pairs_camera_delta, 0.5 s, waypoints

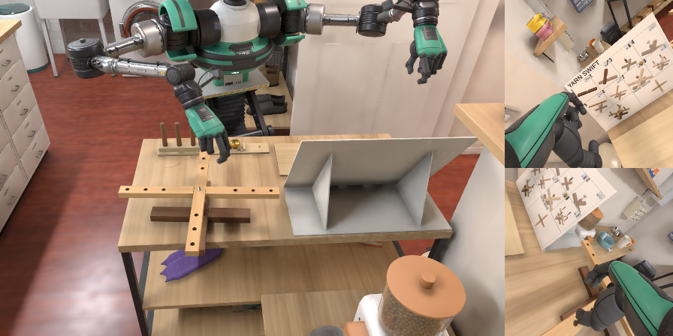R -100 -41 1081, 1 78 63, 65 47 -60, 46, tips 15 16 124, 24 77 125, 6 77 125, -10 40 66, -21 39 59. L 439 -240 1091, -3 79 61, -7 -61 79, 32, tips 16 -15 109, 16 -80 109, 6 -44 74, -10 -40 66, -22 -39 60. Base. Camera 757, 3 -80 -61

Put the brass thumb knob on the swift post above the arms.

R: position x=+22 y=-48 z=+87 rotation rx=-1.0 ry=+26.2 rz=+21.8 grip=+1 thumb thumb_x=+0 thumb_y=+0 thumb_z=+0 index index_x=+0 index_y=+0 index_z=+0 ring ring_x=+0 ring_y=+0 ring_z=+0 little little_x=+0 little_y=+0 little_z=+0 | L: position x=+0 y=+0 z=+0 grip=+1 thumb thumb_x=+0 thumb_y=+0 thumb_z=+0 index index_x=+0 index_y=+0 index_z=+0 middle middle_x=+0 middle_y=+0 middle_z=+0 ring ring_x=+0 ring_y=+0 ring_z=+0 little little_x=+1 little_y=+0 little_z=-1
